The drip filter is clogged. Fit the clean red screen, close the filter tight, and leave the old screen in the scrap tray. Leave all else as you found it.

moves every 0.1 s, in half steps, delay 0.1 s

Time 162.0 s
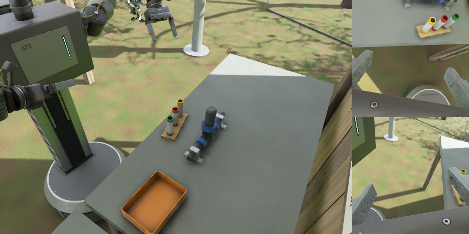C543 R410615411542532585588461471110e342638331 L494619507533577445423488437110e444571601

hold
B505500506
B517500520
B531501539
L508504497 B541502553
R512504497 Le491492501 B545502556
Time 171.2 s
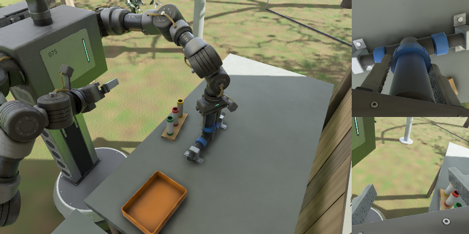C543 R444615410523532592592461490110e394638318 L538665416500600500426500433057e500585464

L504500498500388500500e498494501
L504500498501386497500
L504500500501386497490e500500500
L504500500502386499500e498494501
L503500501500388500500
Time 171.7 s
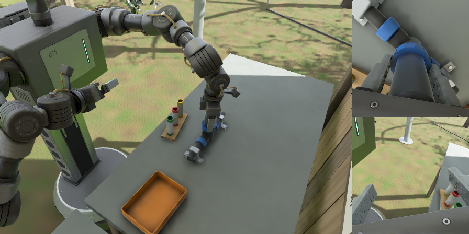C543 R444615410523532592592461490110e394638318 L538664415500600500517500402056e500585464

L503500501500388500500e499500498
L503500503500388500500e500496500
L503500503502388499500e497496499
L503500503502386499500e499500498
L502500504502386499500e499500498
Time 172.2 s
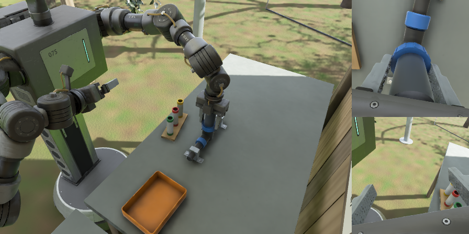C543 R444615410523532592592461490110e394638318 L538664415500600500593500463056e500585464

L502500504500388500500e499498498
L502500504500388500500e499500498
L502500504500388500500e499500498
L502500504500386500500e499498498
L499500503500386500500
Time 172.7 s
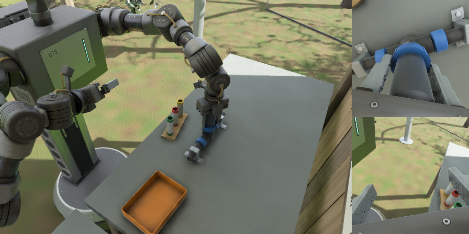C543 R444615410523532592592461490110e394638318 L539664415500600500581500559056e500585464

L499500503500388500500e501506497
L499500503501394502513
L499500503501432502500
L498502501500470500500
L500500500
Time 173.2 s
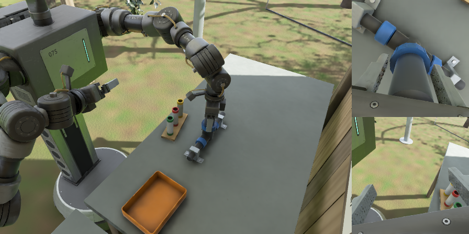C543 R444615410523532592592461490110e394638318 L538664416500600500512500599069e500587463

hold
hold
hold
hold
hold
L500500500500546500500e500486504
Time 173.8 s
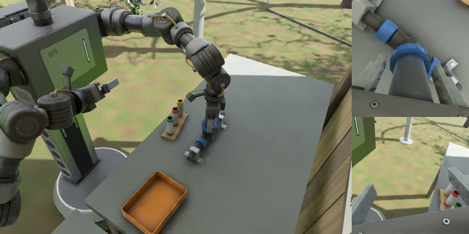C543 R444615410523532592592461490110e394638318 L538664416500600500511500599069e500587464

L500500500500590500500
L501498502500612500500
L500500500500614500500
L500500500500612500500
L498500501500610500500e498492501
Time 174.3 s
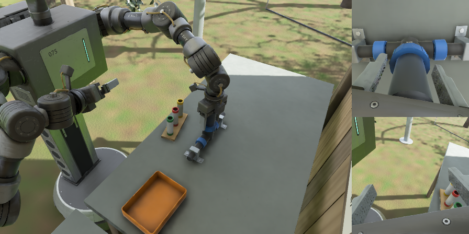C543 R444615410523532592592461490110e394638318 L539664416500600500585500552069e500582465

L500500500500614500500
L500500500500614500500e500500500
L500500500500612500500
L500500500500612500500e501502502
L501500502500614500500e500502500
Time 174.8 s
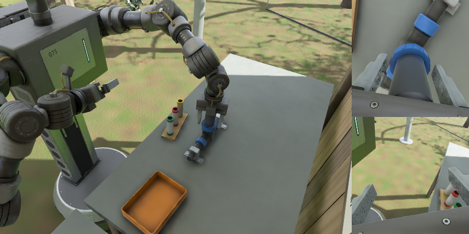C543 R444615410523532592592461490110e394638318 L538664415500600500589500455069e499581465

L501502502500612500500e502506499
L500500500500612500500
L500500500500612500500e500500500
L498498501500612500500e500502500
L498500501500614500500e503506501
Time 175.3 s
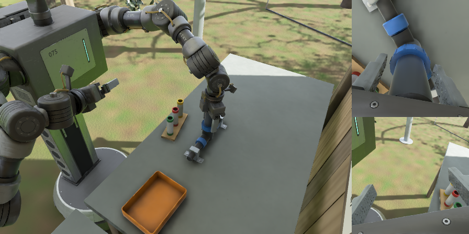C543 R444615410523532592592461490110e394638318 L538665416500600500509500400069e500581465

L500500500500614500500
L500502500500612500500e500502500
L500500500500614500500e501502502
L500500500500612500500e501502502
L501500502500612500500e501498502
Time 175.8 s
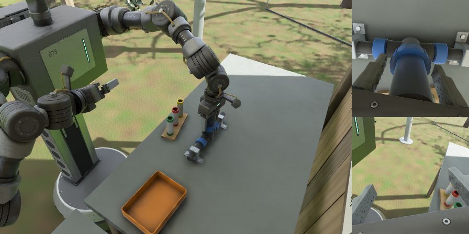C543 R444615410523532592592461490110e394638318 L538665416500600500420500440069e500581465

L500502500500612500500e501502502
L500500500500612500500e501502502
L500500500500612500500e500502500
L500500500500612500500e500500500
L500500500500612500500e500500500
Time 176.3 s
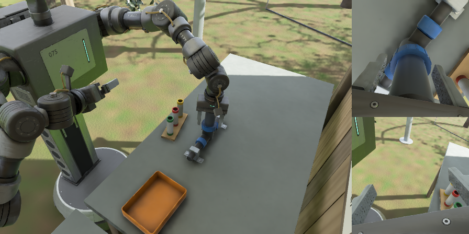C543 R444615410523532592592461490110e394638318 L539665416500600500407500536069e500581465

L500500500500612500500
L500500500500604500479
L498498501500570500500
L498498501500530500500
L501500502
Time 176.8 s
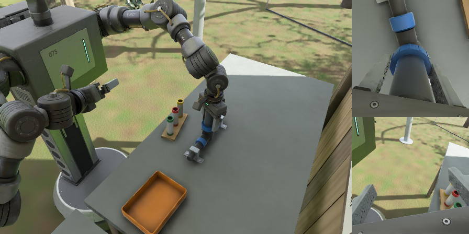C543 R444615410523532592592461490110e394638318 L538665415500600500454500589057e499578465

hold
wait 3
L501500502500454500500
L500500500500410500500
L500500500500388500500
L501500502500388500500e507532495
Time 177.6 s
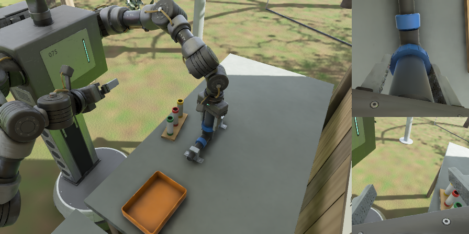C543 R444615410523532592592461490110e394638318 L538665415500600500423500563056e500581465

L501500502500388500500
L501500502500388500500e504516498
L501500502500386500500e500500500
L501500502500388500500e500500500
L501500502500388500500e500500500
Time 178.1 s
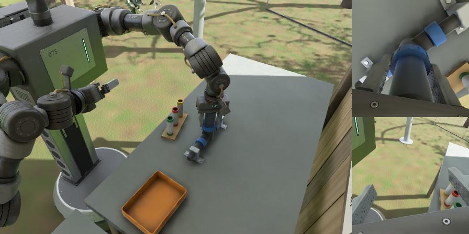C543 R444615410523532592592461490110e394638318 L538665415500600500406500467056e500585464

L501500502500388500500e501500502
L500500500500388500500e499496503
L500500500500388500500
L500500500500388500500e501502502
L500500500500386500500e502496504
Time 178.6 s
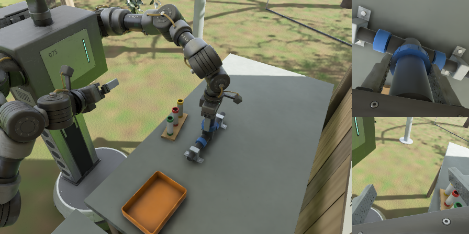C543 R444615410523532592592461490110e395638318 L538665415500600500477500403056e500585464

L500500500500388500500e502496504
L500500500500388500500e502500504
L500500500500388500500e501502502
L500500500500388500500e501502502
L500500500500386500500e501500502
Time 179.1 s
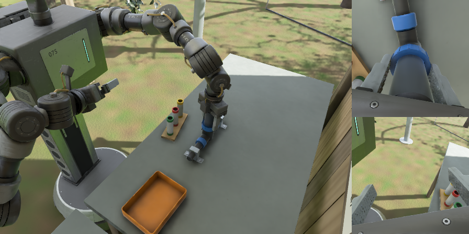C543 R444615410523532592592461490110e394638318 L538664416500600500570500429056e500585464

L500500500500386500500e501500502
L500500500500386500500e501498502
L500500500500386500500e501498502
L500500500500388500500e500500500
L500500500500388500500e500500500
